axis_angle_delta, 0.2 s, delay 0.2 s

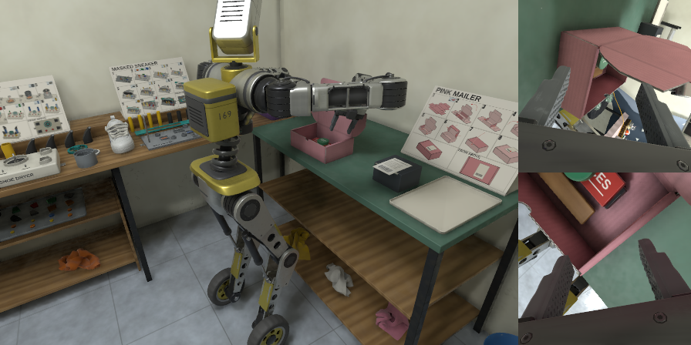R 441 -110 139, -7 34 -94, 80 -54 -25, 63. L 556 238 153, -7 -86 -50, -2 -50 87, 64. Base. Camera -533 -935 642, 49 72 -48, 81 -59 -6

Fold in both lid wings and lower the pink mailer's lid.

right position: 1.7 -9.8 0.7; rotation: 0.52 0.35 -0.78 41.7
left position: -0.1 -0.9 0.1
base: 0.0 0.0 0.0
